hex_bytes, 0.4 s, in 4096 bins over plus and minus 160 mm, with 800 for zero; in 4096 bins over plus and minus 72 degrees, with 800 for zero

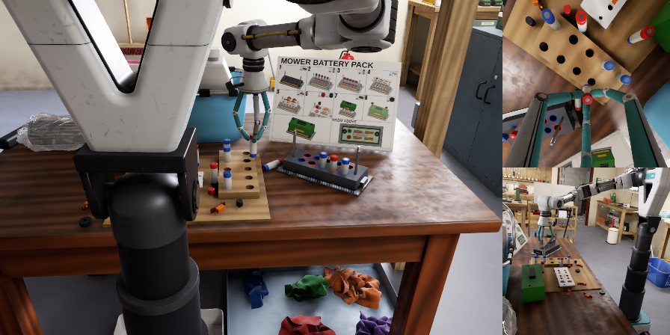R 7 487 1087, 0 100 0, -18 0 98, 15, tips 0 -11 199, 13 8 199, -13 8 199. Base. Camera 596, 0 47 88, 100 0 0

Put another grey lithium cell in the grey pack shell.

31061D67C800800800EEB8007F28067FB8167F7800800800800800800
